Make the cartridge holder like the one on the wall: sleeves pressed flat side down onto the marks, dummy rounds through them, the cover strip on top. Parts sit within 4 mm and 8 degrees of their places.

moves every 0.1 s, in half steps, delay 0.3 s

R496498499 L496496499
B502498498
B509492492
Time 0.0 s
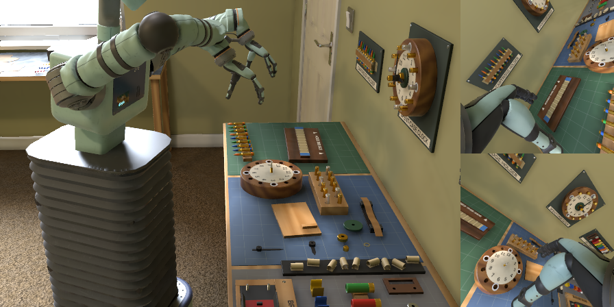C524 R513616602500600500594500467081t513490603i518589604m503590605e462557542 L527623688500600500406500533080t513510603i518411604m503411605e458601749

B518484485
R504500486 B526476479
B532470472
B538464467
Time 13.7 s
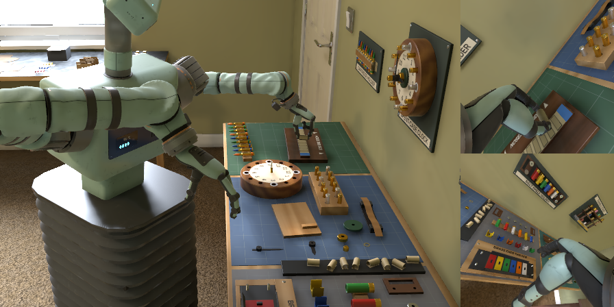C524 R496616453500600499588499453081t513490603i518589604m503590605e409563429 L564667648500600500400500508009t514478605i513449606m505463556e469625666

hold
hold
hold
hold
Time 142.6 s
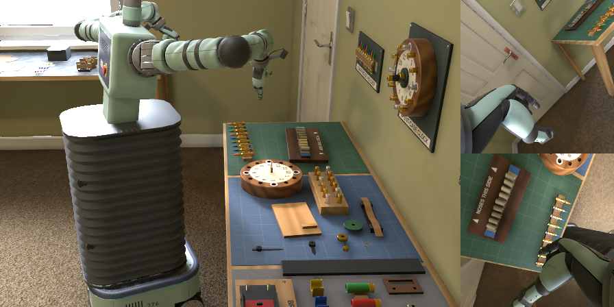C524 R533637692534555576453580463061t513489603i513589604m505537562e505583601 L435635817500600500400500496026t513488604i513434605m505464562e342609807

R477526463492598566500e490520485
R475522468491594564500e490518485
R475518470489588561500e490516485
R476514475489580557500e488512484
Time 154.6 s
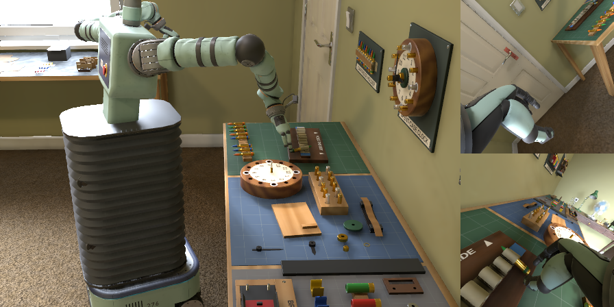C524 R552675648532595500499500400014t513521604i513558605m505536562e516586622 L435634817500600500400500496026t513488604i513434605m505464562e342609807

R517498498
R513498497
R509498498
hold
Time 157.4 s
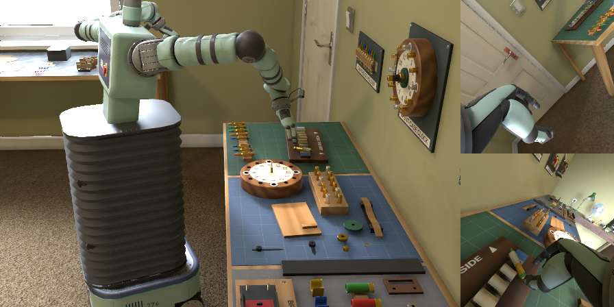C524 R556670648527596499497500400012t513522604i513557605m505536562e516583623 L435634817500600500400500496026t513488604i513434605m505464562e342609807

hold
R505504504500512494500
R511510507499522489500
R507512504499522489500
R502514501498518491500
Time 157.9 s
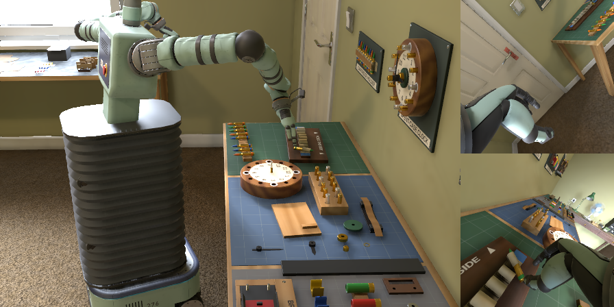C524 R556670648526597499497500400012t513522604i513557605m505536562e516583622 L435635817500600500400500496026t513488604i513434605m505464562e342609807

R498514499500510494500
R496512499
R499508498
R499506498500500500500
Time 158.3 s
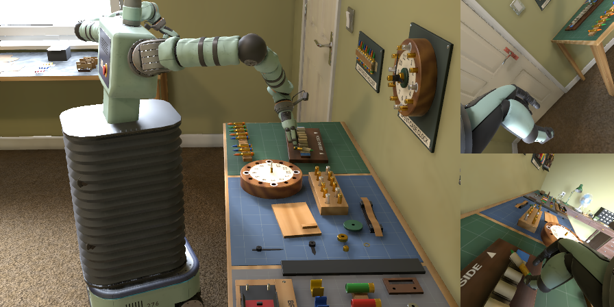C524 R558673649533594493481500402012t513522604i513557605m505536562e518587627 L435635817500600500400500496026t513488604i513434605m505464562e342609807

R499504498
R501502498
hold
R498498499
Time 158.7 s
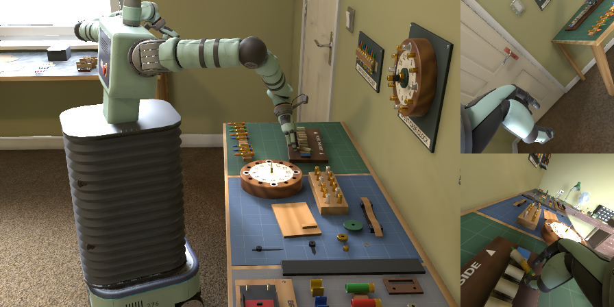C524 R558676649534594493480500402012t513522604i513557605m505536562e518589628 L435634817500600500400500496026t513488604i513434605m505464562e342609807

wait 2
Rt500503500i500499500
Rt500505500i500497500
hold
Rt500504500i500497500
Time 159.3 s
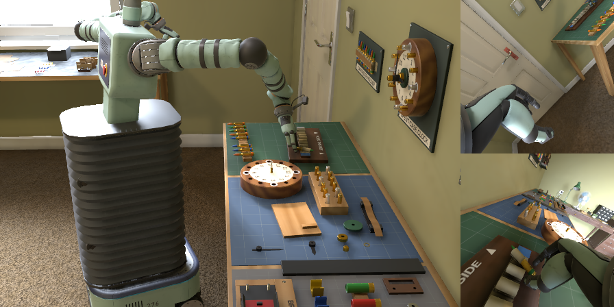C524 R558677649534594493480500402012t513522604i513557605m505536562e518590628 L435635817500600500400500496026t513488604i513434605m505464562e342609807

Rt500504500i500497500
Rt500504500i500497500
Rt500504500i500496500
Ri500496500
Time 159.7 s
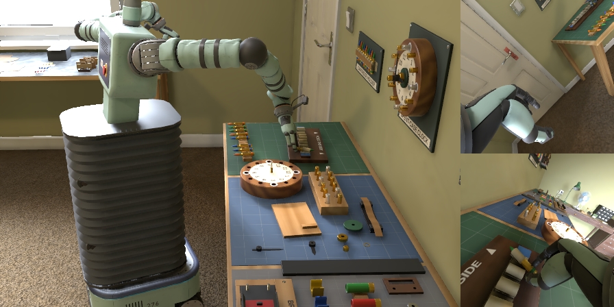C524 R558677649534594493480500402006t513527604i513554605m505536562e518590628 L435635817500600500400500496026t513488604i513434605m505464562e342609807

Rt500502499i500499499
Rt500504499i500497499m500500498
Rt500506499i501496499
Rt500505499m500500497
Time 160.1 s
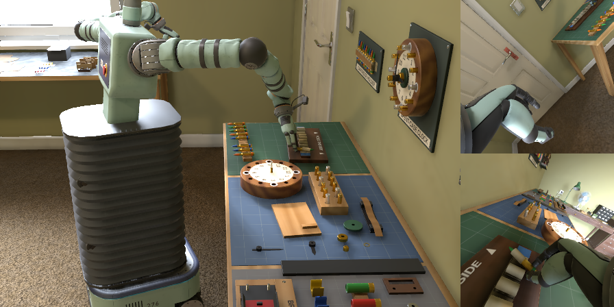C524 R558677649534594493480500402002t513529605i513551606m505536562e518590628 L435635817500600500400500496026t513488604i513434605m505464562e342609807

hold
Ri500495499m500500498
Rm500500498
hold
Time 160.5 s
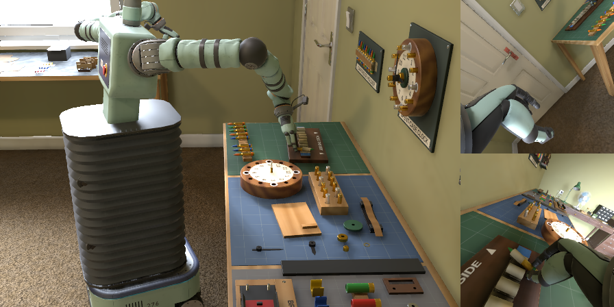C524 R558677649534594493480500402001t513531605i513552605m505536560e518590628 L435635817500600500400500496026t513488604i513434605m505464562e342609807

hold
hold
hold
hold
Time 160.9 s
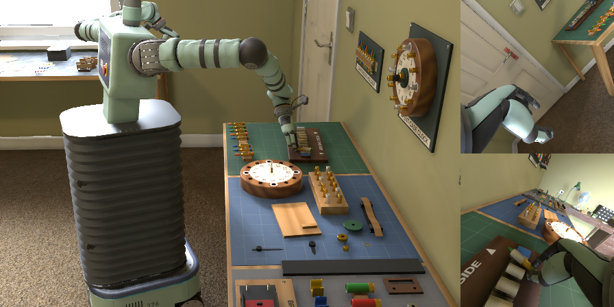C524 R558677649534594493480500402001t513530605i513551606m505536558e518590628 L435635817500600500400500496026t513488604i513434605m505464562e342609807

R499494498503500505500
R501492498503500511500
R501490498505500514500
R501490498505498512500
R499494496502494507500
R495496495499490502500
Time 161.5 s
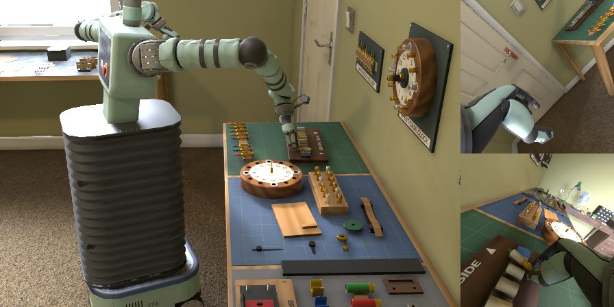C524 R558676649530595494479500402001t513530605i513551606m505536558e518589628 L435635817500600500400500496026t513488604i513434605m505464562e342609807

R493496494500486500500
R493498494500484500500
R493498494500482500500
R495496495500480500500
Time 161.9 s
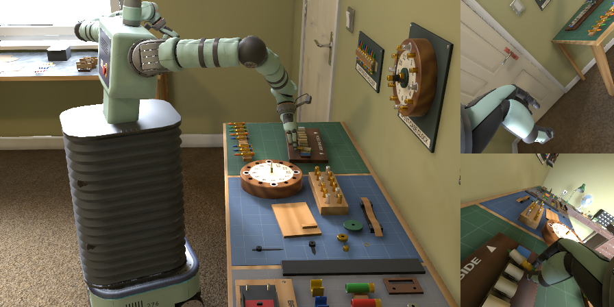C524 R558675649524597497484501401001t513530605i513551606m505536558e518588626 L435635817500600500400500496026t513488604i513434605m505464562e342609807

R495496496500482500500
R493498494500484500500
R495498495500488500500
R497498497500492500500
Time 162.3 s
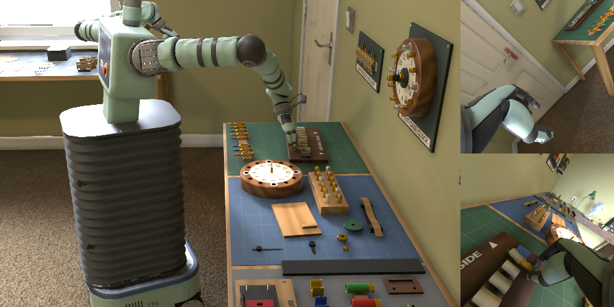C524 R556675648524597500498501400001t513530605i513551606m505536558e517586623 L435635817500600500400500496026t513488604i513434605m505464562e342609807

hold
hold
hold
hold
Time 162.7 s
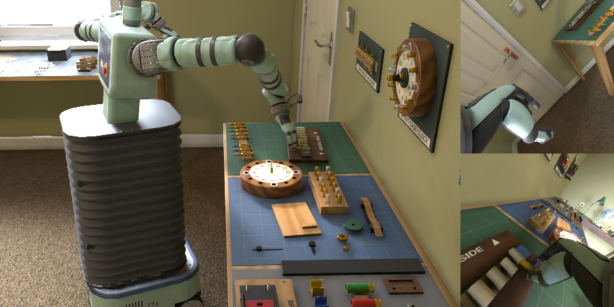C524 R556675648524597502507501400001t513530605i513551606m505536558e516585621 L435635817500600500400500496026t513488604i513434605m505464562e342609807

hold
R498498499501506496500
R498500501502510494500
R499500502500512494500
R499498502500512494500
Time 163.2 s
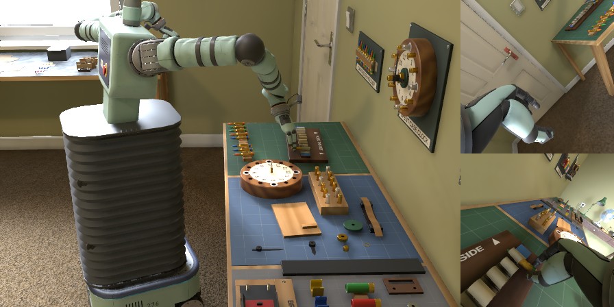C524 R556675648525597502507501400001t513530605i513551606m505536558e516585621 L435635817500600500400500496026t513488604i513434605m505464562e342609807

R502498501499508496500
R502498499
R503498497
R503498497
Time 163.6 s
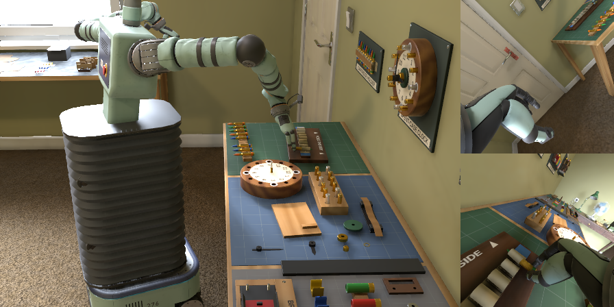C524 R556676648529596500498501400001t513530605i513551606m505536558e517587623 L435635817500600500400500496026t513488604i513434605m505464562e342609807

hold
R500496500
hold
hold
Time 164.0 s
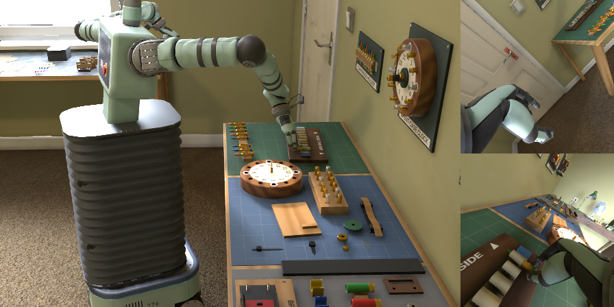C524 R557676648529596500498500400001t513530605i513551606m505536558e517587624 L435635817500600500400500496026t513488604i513434605m505464562e342609807

R499498498
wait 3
R502496499501502498500
R505496497
R505498497501502498500
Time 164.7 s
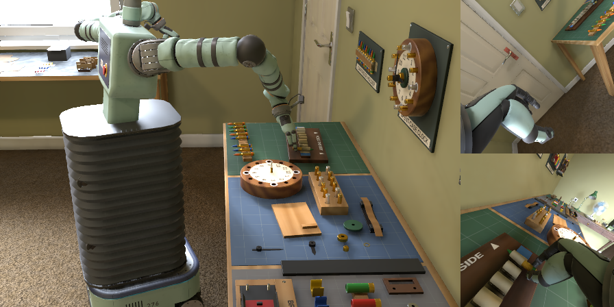C524 R557676648529596500498500400001t513530605i513551606m505536558e517587624 L435635817500600500400500496026t513488604i513434605m505464562e342609807

R504498499
R501496498501500498500
hold
R498494499499500496500
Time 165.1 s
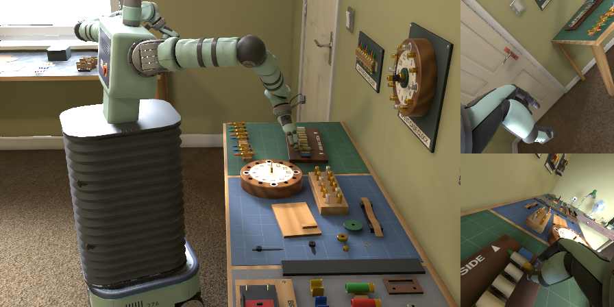C524 R558676648530595499496500400001t513530605i513551606m505536558e517587624 L435635817500600500400500496026t513488604i513434605m505464562e342609807

R498494499
R499496498501500498500
R499496498501498498500
R496496499501496498500
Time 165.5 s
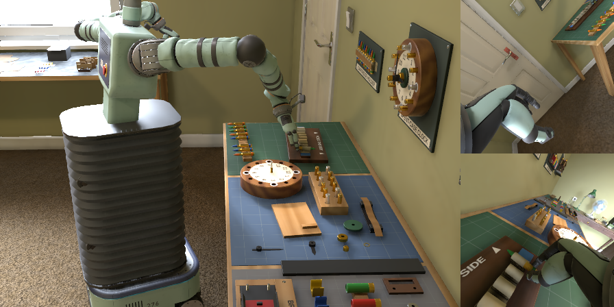C524 R558675648533595499496500400001t513530605i513551606m505536558e517587624 L435635817500600500400500496026t513488604i513434605m505464562e342609807

R494498498500492500500
R495498496500490500500
R495496496500490500500
R496498499500494500500
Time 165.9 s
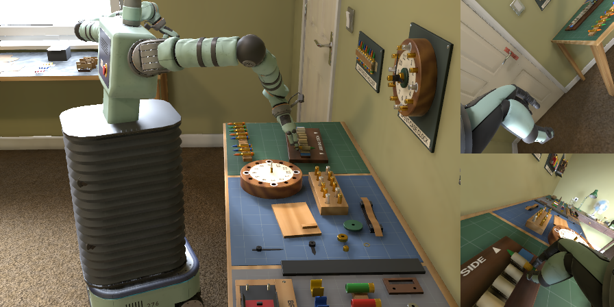C524 R558675648534594500499500400001t513530605i513551606m505536558e517587623 L435635817500600500400500496026t513488604i513434605m505464562e342609807

hold
R499500498499500502500
R499500498
R499500498501500502500
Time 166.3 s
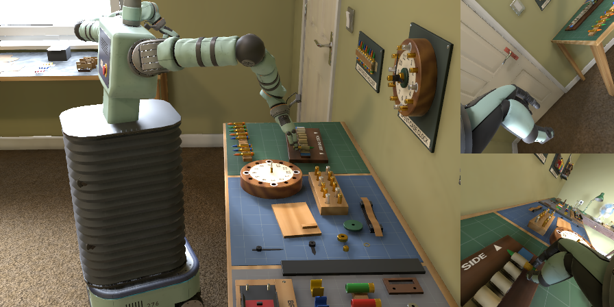C524 R557675648533594502504500400001t513530605i513551606m505536558e516586622 L435635817500600500400500496026t513488604i513434605m505464562e342609807

R499500498501500504500
hold
R500498500
hold
